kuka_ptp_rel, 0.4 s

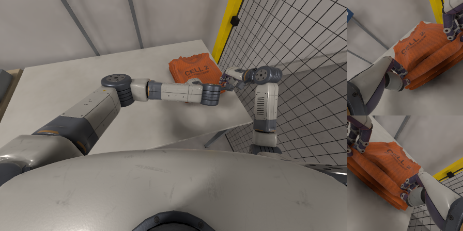R joints 16 23 6 105 45 -78 -24, 571 -281 906, 18 9 -98, 85 48 20, 0, tips 17 41 123, 26 55 126, 3 56 125, -13 50 122, -28 51 110. L joints 66 -2 -92 94 20 -106 104, 505 -105 907, 19 5 -98, -95 -26 -19, 3, tips 15 -37 125, 20 -55 126, 4 -54 125, -13 -50 122, -28 -50 109. Torso joints 717. Base. Head 0 63. Camera 113 0 1409, 45 0 -89, 0 -100 0

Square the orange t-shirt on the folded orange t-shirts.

R: PTP_REL {A1 -0.44, A2 0.20, A3 0.32, A4 0.48, A5 0.27, A6 -0.13, A7 0.01}
R: GRIP(20.3)
R: SET_thumb({thumb_x -3.9, thumb_y -49.7, thumb_z 17.8})
R: SET_index({index_x 2.2, index_y 35.7, index_z 8.5})
R: SET_middle({middle_x -0.2, middle_y 22.1, middle_z 4.8})
R: SET_ring({ring_x -0.1, ring_y 25.1, ring_z 0.2})
R: SET_little({little_x -1.3, little_y 22.7, little_z 1.0})
L: PTP_REL {A1 -0.21, A2 -0.17, A3 -0.12, A4 0.22, A5 -0.14, A6 -0.34, A7 0.24}
L: GRIP(21.4)
L: SET_thumb({thumb_x -5.1, thumb_y 52.8, thumb_z 18.9})
L: SET_index({index_x 1.4, index_y -38.1, index_z 10.0})
L: SET_middle({middle_x -0.6, middle_y -27.2, middle_z 4.3})
L: SET_ring({ring_x -1.0, ring_y -25.7, ring_z 1.8})
L: SET_little({little_x -1.3, little_y -22.8, little_z 1.2})
